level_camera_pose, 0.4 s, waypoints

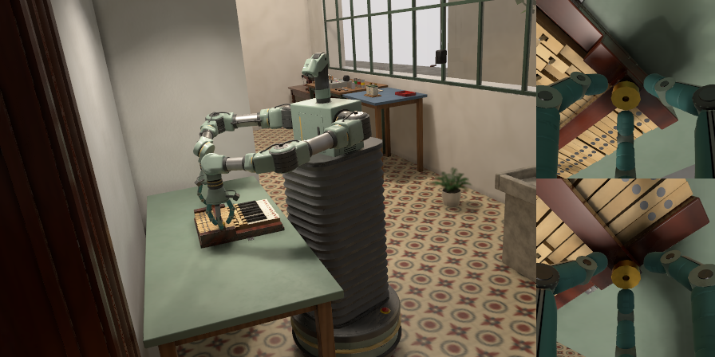R -331 687 1852, 0 100 0, -59 0 80, 40, tips 0 -28 147, 24 14 147, -24 14 147. L -265 686 1594, 0 100 0, 3 0 -100, 39, tips 0 28 146, 24 -14 146, -24 -14 146. Base. Camera 771, -4 31 95, 99 12 0
R417672713500600500441500580040t500500500i500500500m500500500 L434672648500600500503500400039t500500500i500500500m500500500 B500500500

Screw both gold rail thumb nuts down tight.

R417672713500600500401500483039m501500499 L434672649500600500580500440039m501500500
